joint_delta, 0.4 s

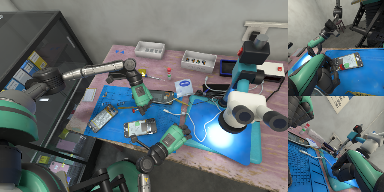R joints 28 13 -63 97 -42 -53 68, 514 85 48, 60 10 -79, 76 24 61, 0, tips 13 40 123, 21 48 125, 4 50 125, -12 51 122, -28 53 109. L joints 31 58 -32 95 102 -83 -72, 406 259 54, -15 -6 -99, 2 100 -6, 0, tips 17 -37 106, 19 -54 107, 6 -46 62, -10 -43 56, -22 -42 51. Torso joints 246. Camera 362 -77 694, 13 52 -84, 88 -45 -15

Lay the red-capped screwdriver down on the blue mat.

R500500500499500500500501t502503500i501502500m500500500r500500500l500501500 L412556528573465608394501t502484490i503514490m500500501r500500500l500500500
